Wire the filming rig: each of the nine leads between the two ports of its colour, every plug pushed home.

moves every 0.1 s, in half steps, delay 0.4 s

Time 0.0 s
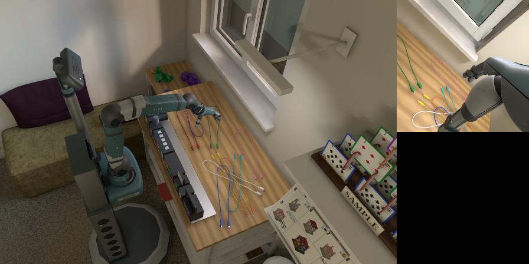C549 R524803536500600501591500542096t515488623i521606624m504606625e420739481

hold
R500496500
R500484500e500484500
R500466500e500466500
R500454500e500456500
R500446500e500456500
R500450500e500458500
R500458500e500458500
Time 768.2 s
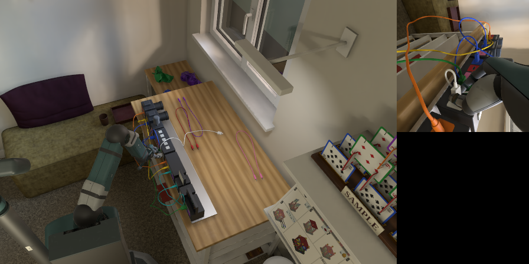C549 R458878536563575522460507592002t523537622i515563625m507545563e426754466

R499506498514490482500t494511497i502485496
R500506500517490480500t494510497i502486496
R500504500518490479500m499500501
R500504500517490477500t495509497i502487496
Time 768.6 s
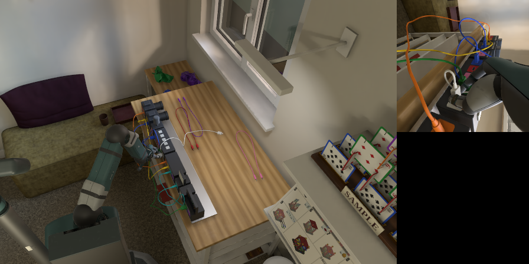C549 R457878536564573524459506591004t522535624i515563626m507545562e426754466

R498504501516492478500t495508497
R500504503509494486500t495508498
Ri502488497
R501500504502500499500t496508498
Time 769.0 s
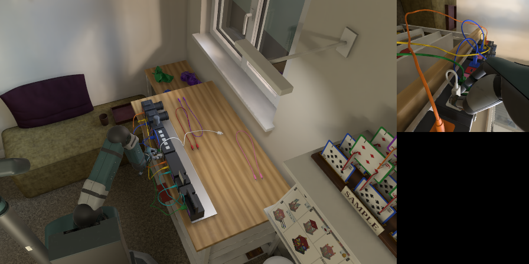C549 R457878536571560536454502589004t521535624i515564626m507545562e427758468

hold
R500500500500500500500
hold
hold
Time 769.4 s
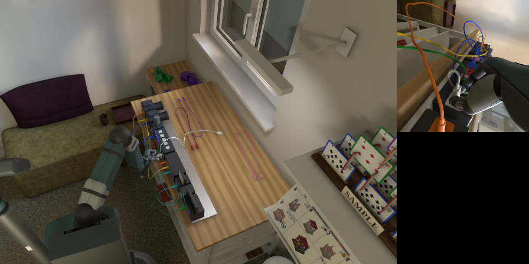C549 R457879535575550543450501587005t520534624i515564626m506545563e427762470

hold
R500500500
hold
hold
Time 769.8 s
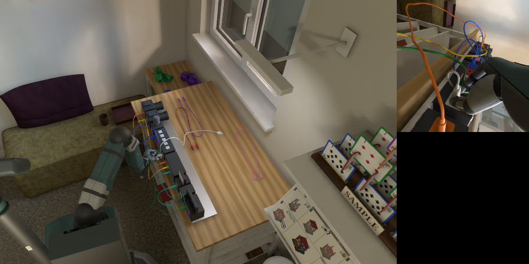C549 R457879535575551542450501587005t519534624i515564626m506545563e427762470

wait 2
R501500504t497506498i501490497m500500501
R501500507502500499500t497501499i501496498m500501504
Rt496495500i500501499m500499509
Rt496494500i500504500m500498509
R501500504500500500500m500499507
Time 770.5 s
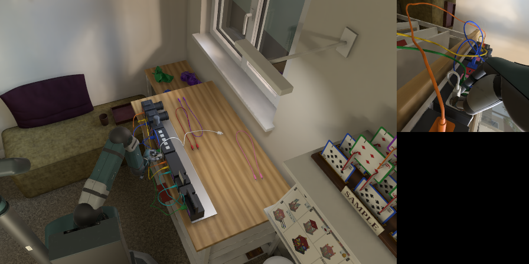C549 R457879535575550543450500587005t519534624i515564626m506545563e427762470

R500500503t498497500i499506501m500499504
R497502500498500501500t499499500i499507500m500500502
R497502497498500504500t501500500i499507500
R497502497498502504500t500501500i499507500
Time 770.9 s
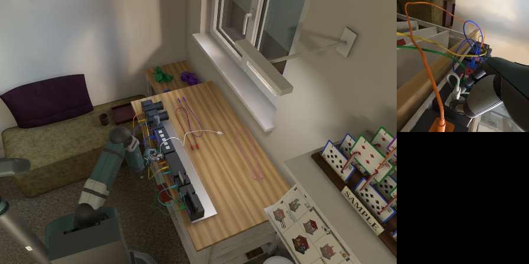C549 R457878536575550543450500587010t516528624i516562625m506544571e427763470

R495504497497500503500
Ri500506501
R497502500498500501500
hold
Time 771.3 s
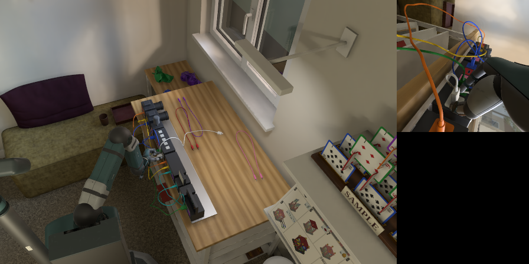C549 R456878535574551543451500587013t515527624i515565625m506543574e427762470

R501502502
Rt500502500i499500501
Rt501508498i501496499m500500499
R500504500t502519494i502484495m500500497
Rt503528489i504475490m500500497
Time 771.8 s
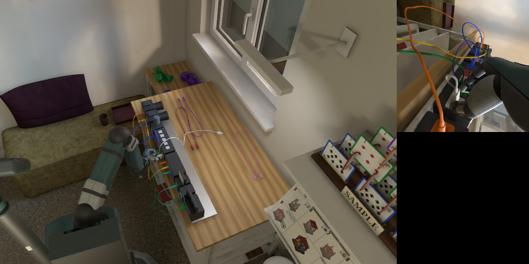C549 R456879535574553542451500587013t515527624i515566625m506543574e427762470

Rt502522492i503481493m500500497
R499502498m500500497
Rt502519493i503483494m500500497
Rt502518494i503484495m500500497
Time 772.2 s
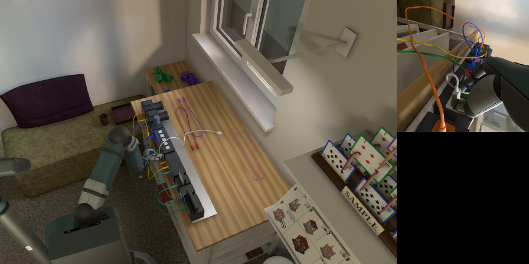C549 R456879535574553542451500587006t515533623i516563624m506543572e427762470

Rt502516495i502486496m500500497
Rt502514496i502487496
Rt501510497i501490497m500500501
Rt500501500i500497500m500500505
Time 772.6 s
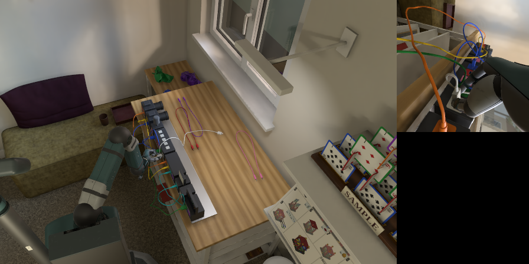C549 R456879535574553542451500587005t515533623i516563624m506544569e427762470

Rt500495501i499502501m500500504
R500502500t500494501i499502501
R503504500i500502500m500500502
R502504499
R500502500m500500502
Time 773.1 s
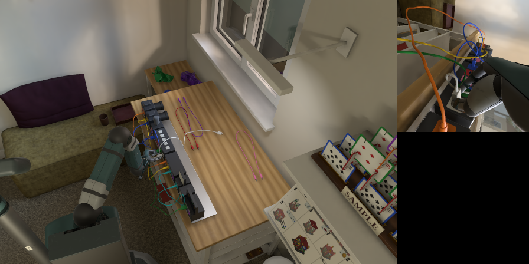C549 R456879535574553542451500587006t515533624i516564625m507543568e427762470

Rt500501500m500500502
Rt500501500m500500502
hold
Rt500506500i500496500
